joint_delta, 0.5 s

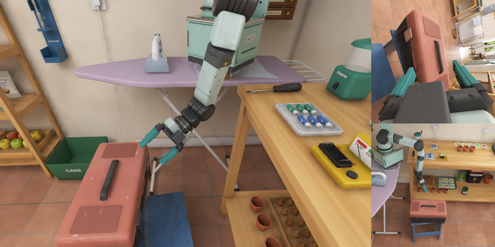R joints -41 94 -12 93 -132 54 121, 507 98 766, 83 -23 -52, 41 -40 82, 94. Camera 776 490 1224, -60 -55 -59, -68 74 0

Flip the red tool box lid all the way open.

R494674487275612530394500
